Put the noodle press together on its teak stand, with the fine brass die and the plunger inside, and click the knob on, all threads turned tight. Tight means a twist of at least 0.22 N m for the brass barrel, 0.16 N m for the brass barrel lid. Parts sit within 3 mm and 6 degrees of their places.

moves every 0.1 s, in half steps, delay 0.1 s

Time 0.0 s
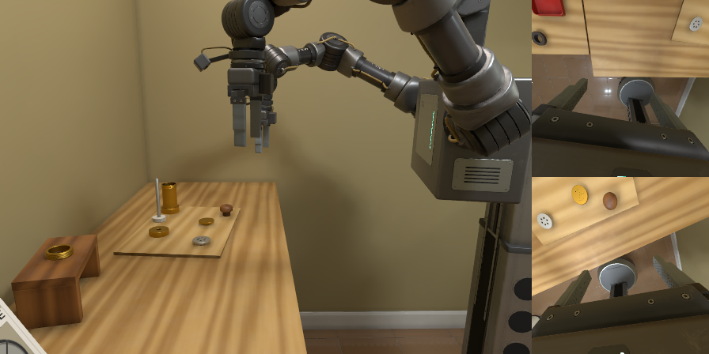C514 R500553570500600500519500598110e557473594 L495527433500600500519500598110e548456400

hold
B504500497
B514500490
B528499479
R493506505 L491504506 B541499469
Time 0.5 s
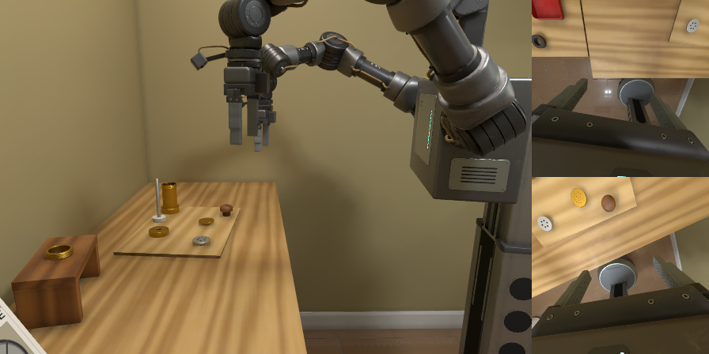C514 R499552573499600500521500598110e556473595 L492526436499600500521500598110e545456402

B551498463
B557498459
L499500504 B560498456
L502498502 B558498459
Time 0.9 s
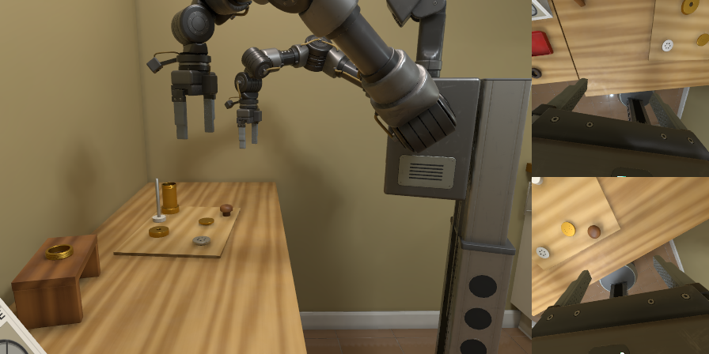C514 R486554595500600500532500595110e547473608 L462527460500600500532500595110e515456417

B553498461
B544498467
B532499476
B519499488
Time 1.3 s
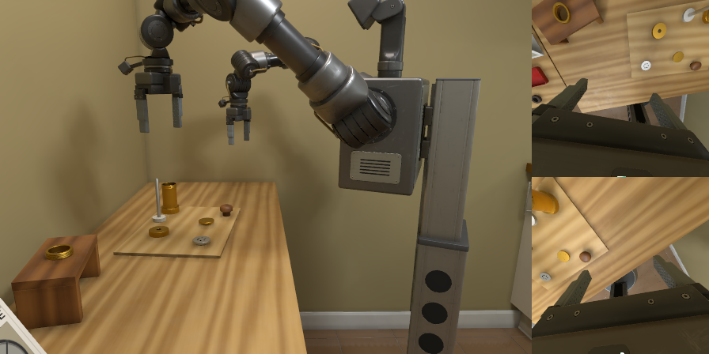C514 R477554617500600500542500591110e539473624 L439527485500600500542500591110e485456438

R507494493 L508496490 B506500495
B500500491
B498500480
L503498504 B499500467
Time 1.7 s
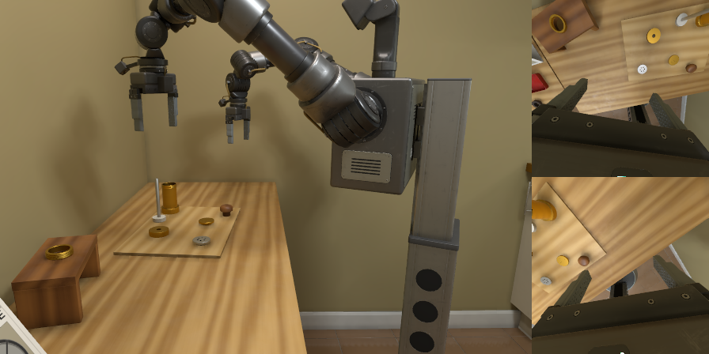C514 R478553620500600500545500589110e538473627 L436527489500600500545500589110e479456443

R500504510 L498500513 B500500457
R500504510 B501500448
L501500504 B500500440
B500500433
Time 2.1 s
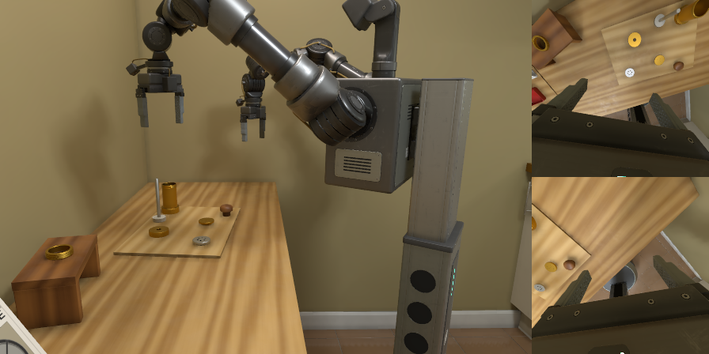C514 R493554636500600500556500583110e553473633 L434527512500600500556500583110e472456457

R506498497 L504498499 B500500428
B500500424
B500500422
R501500504 B500500420
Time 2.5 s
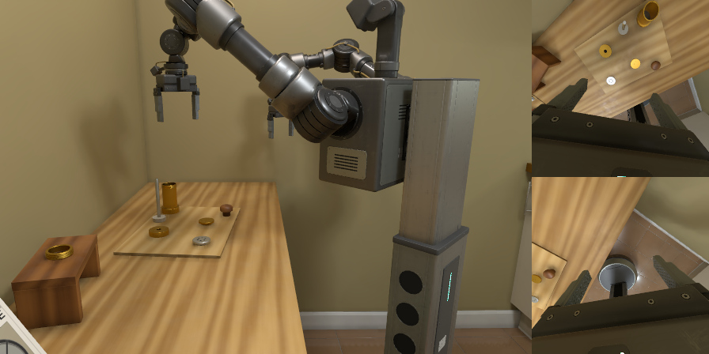C514 R523553654500600500573500568110e579473639 L438527546500600500573500568110e463456484

B500500420
L502498498 B500500424
B500500426
B500500433
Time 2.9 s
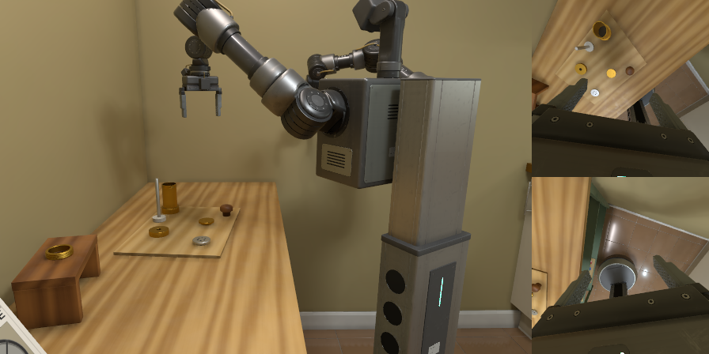C514 R558553667500600500587500550110e609473639 L451527581500600500587500550110e460456516

R498500498 B500500439
B500500448
L497500496 B500500457
B500500468
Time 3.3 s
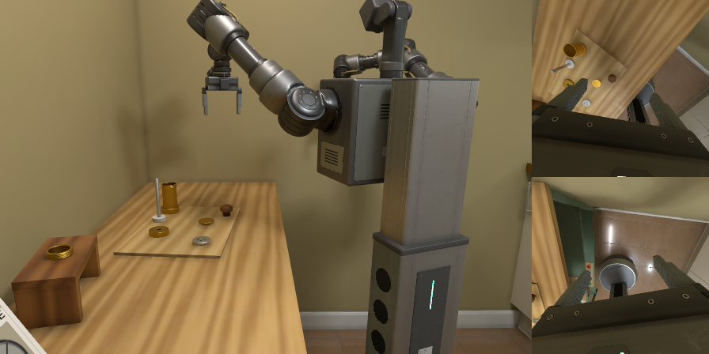C514 R585554671500600500594500534110e632473634 L465527605500600500594500534110e463456540

R498498498 L497500496 B500500478
R496498499 L497500496 B500500489
R496500499 L495500497
hold
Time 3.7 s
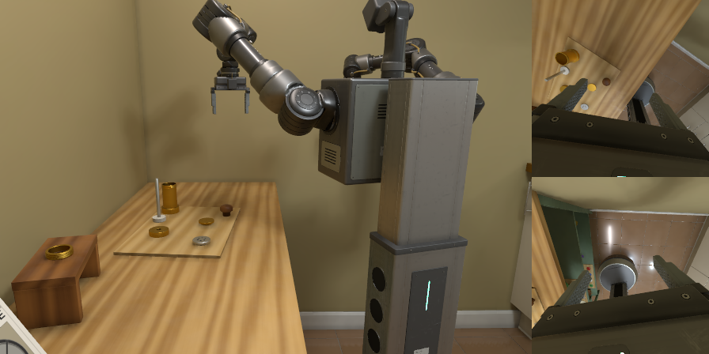C514 R593553671500600500596500528110e641473631 L470527612500600500596500528110e465456549

hold
hold
hold
L495518487500494500500e487504486
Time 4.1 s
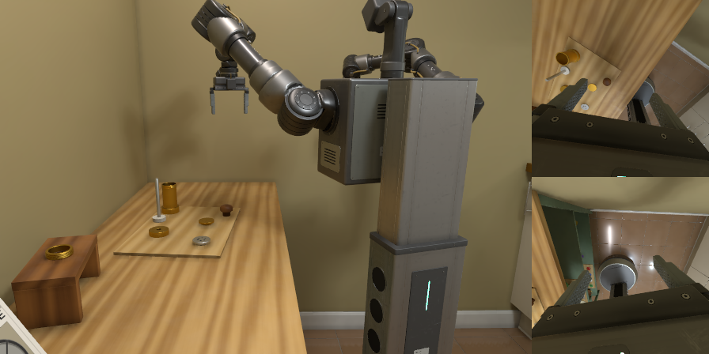C514 R593553671500600500596500529110e640473631 L469527611500600500596500529110e465456549

L488538470500486500466e476506470
L480560451500482500500e465510454
L476574439500484500500e454524450
L475584433500484500500
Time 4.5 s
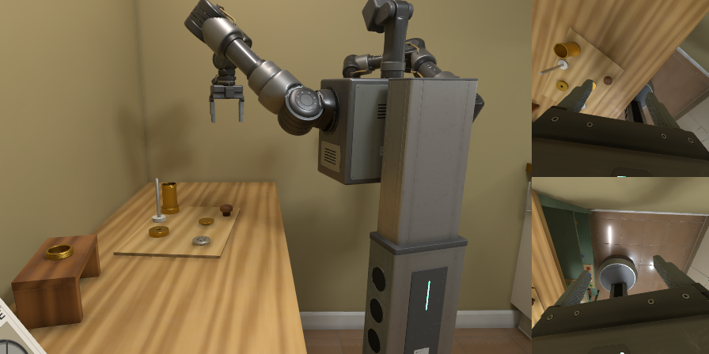C514 R593553671500600500596500529110e640473631 L467536604500600500593500538086e461457544

L475586435500484500500
L475586435500482500500
L475588433500482500500
L475586433500484500500
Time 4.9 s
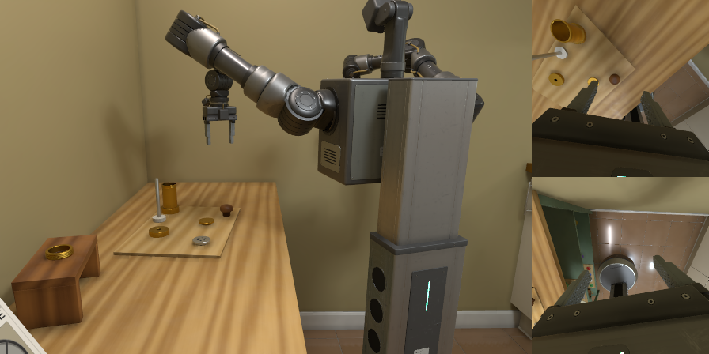C514 R593553671500600500596500529110e640473631 L461554590500600500587500549076e449467533

L475586433500484500500
L475584435500484500500
L477586435500484500500
L477588435500484500500e463576446
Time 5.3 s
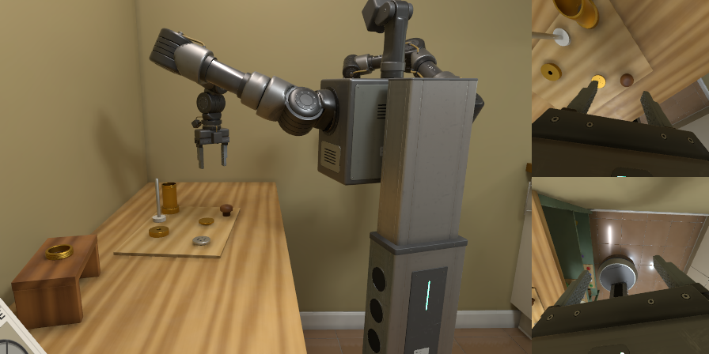C514 R593553671500600500596500529110e640473631 L456572577500600500581500559076e440479523

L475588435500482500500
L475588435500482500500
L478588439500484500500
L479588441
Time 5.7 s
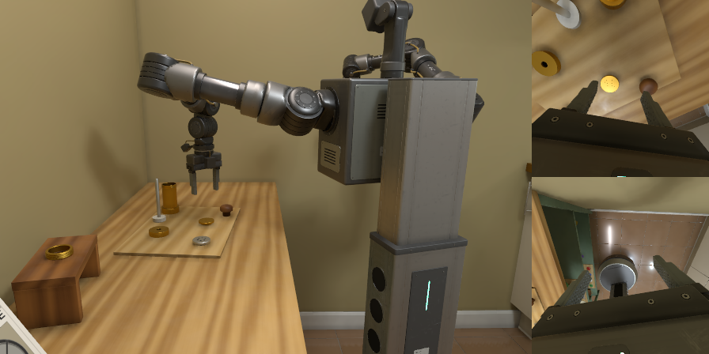C514 R593553670500600500596500529110e640473631 L451591563500600500573500568076e433495512

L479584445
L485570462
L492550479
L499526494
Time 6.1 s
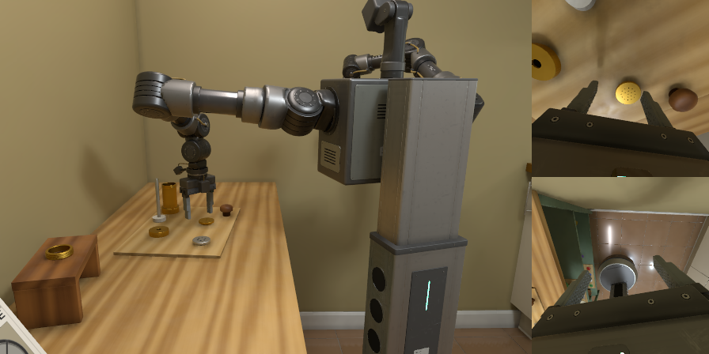C514 R593553670500600500596500529110e640473631 L447607553500600500571500570076e431507503

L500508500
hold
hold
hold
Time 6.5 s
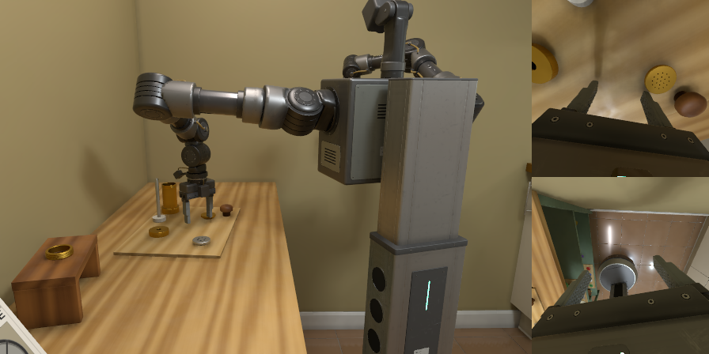C514 R593553671500600500596500529110e640473631 L447610553500600500571500570076e431508504

L502496500500514500500
L502492502500530500500
L500486502500538500500
L500484500500540500500
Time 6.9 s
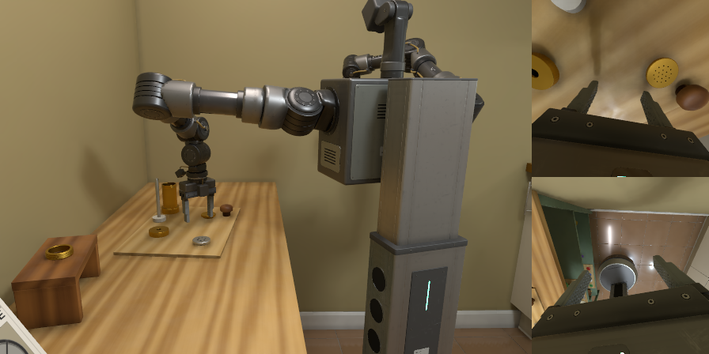C514 R593553671500600500596500529110e640473631 L448609553500600500580500560076e431508504

L500482500500540500500
L502482500500538500500e500502492
L503484504500538500500e499498494
L503486506500538500500e501494504
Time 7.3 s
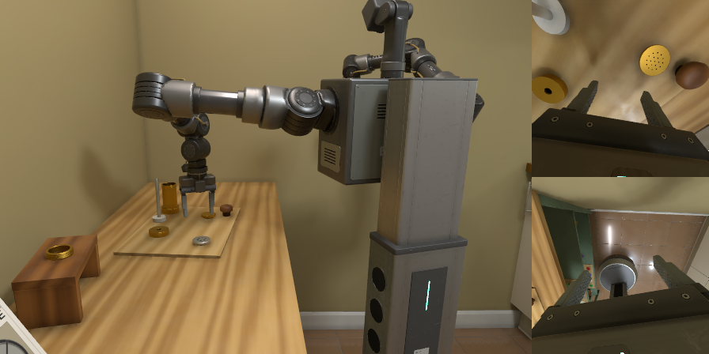C514 R593553671500600500596500529110e640473631 L448605553500600500594500535076e432508502

L502488510498538500500e501486516
L505490513500538500500
L506492519500538500500
L508494523500538500500
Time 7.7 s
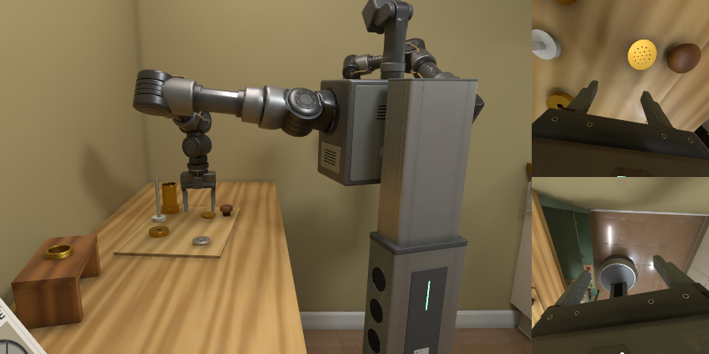C514 R593553671500600500596500529110e640473631 L448603556500600500600500507076e432506504

L509498525500538500500
L509502527500538500500
L510504531500538500500
L510504531500538500500
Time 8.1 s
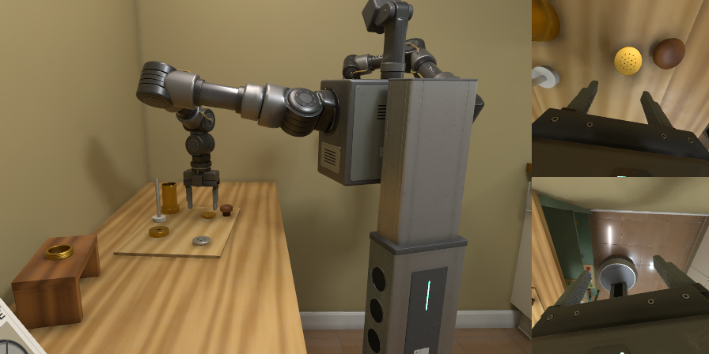C514 R593553671500600500596500529110e640473631 L450603561500600500598500480076e432501512

L509504527502538500500
L506504523502538500500
L506504521500538500500
L506504519500536500500
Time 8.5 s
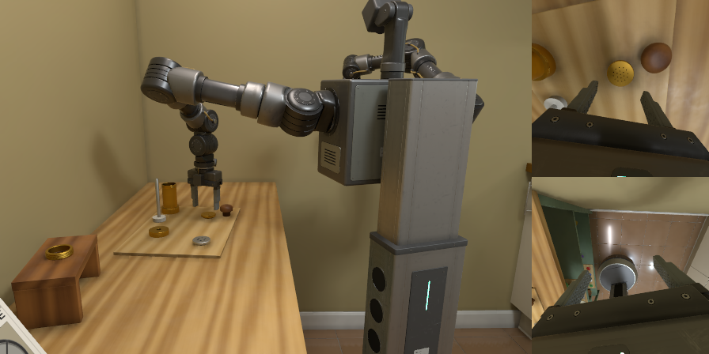C514 R593553671500600500596500529110e640473631 L452604567500600500588500453076e433498520

L505504517500522500500
L505504513
L504502509
L503502506
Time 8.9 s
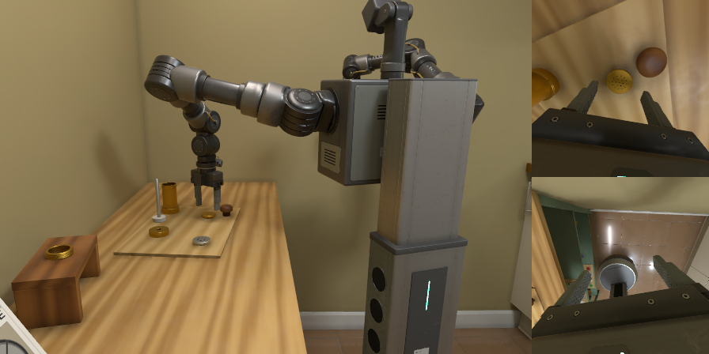C514 R593553671500600500596500529110e640473631 L453605570500600500581500442076e434497525

L501502504
hold
hold
hold
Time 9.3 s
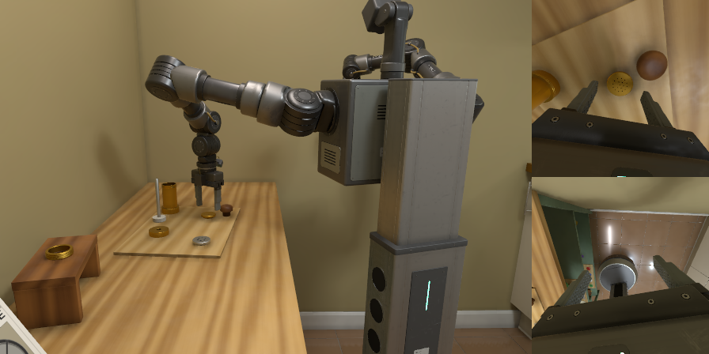C514 R593553671500600500596500529110e640473631 L453605571500600500582500442076e435497527

L500516498500500500490
L500534498
L500538500e499510518
L498528500e504502522
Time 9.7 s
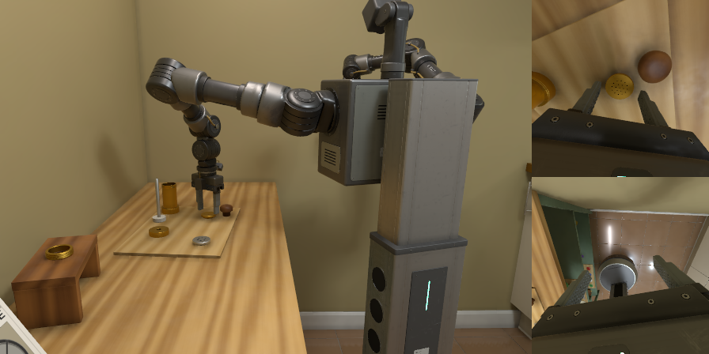C514 R593553670500600500596500529110e640473631 L453609571500600500582500442066e434498528

L500514500
hold
hold
L500500500500500500460
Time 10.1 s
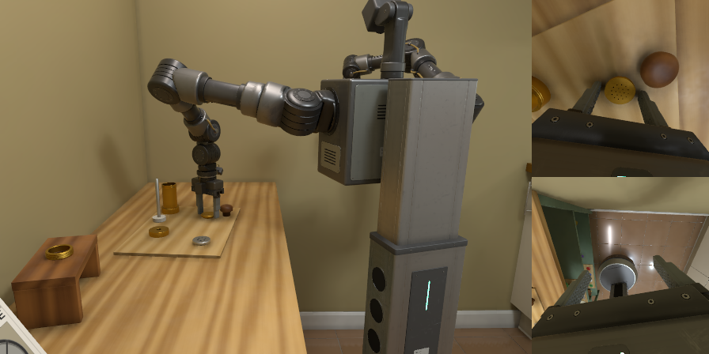C514 R593553671500600500596500529110e640473631 L453612571500600500582500442066e435499531

L500500500500500500460
L500500500500500500460
L500498500500500500460
L500500500500500500490
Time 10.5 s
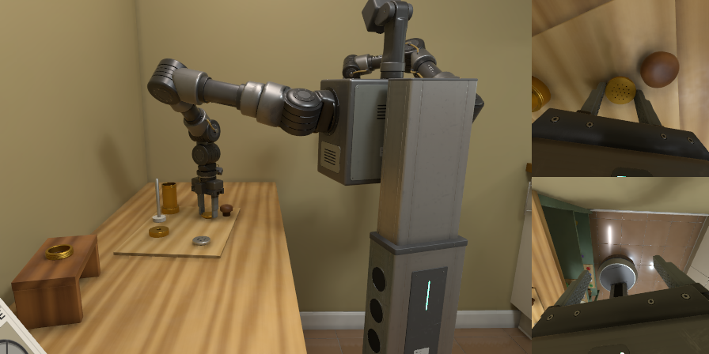C514 R593553671500600500596500529110e640473631 L453612571500600500582500442051e435499531

L500500500500500500490
L500500500500500500490
Le503490507
Le507480515
L500498500e510476519
L499488496e510470510
